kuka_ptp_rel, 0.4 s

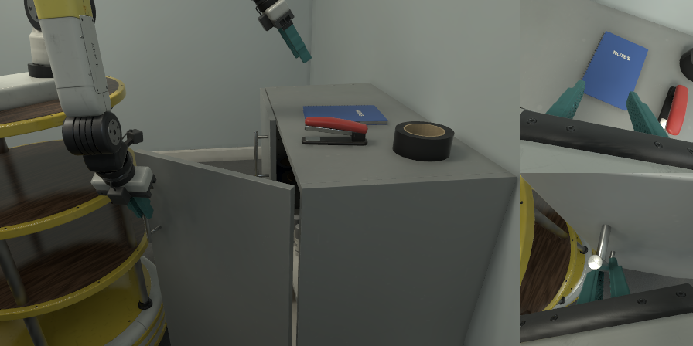R joints -29 66 -15 113 -107 -34 7, 424 90 673, -25 38 -89, 83 55 0, 12. L joints 10 23 -32 115 -21 8 -148, 532 546 971, 34 42 -84, 77 -64 -1, 67. Camera 1101 -267 1114, -60 67 -44, 75 66 -2

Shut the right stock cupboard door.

R: PTP_REL {A1 -3.99, A2 0.40, A3 9.38, A4 0.61, A5 20.92, A6 9.55, A7 2.20}
R: GRIP(0.0)
L: PTP_REL {A1 12.26, A2 -5.07, A3 4.85, A4 -0.72, A5 1.25, A6 4.15, A7 -4.33}
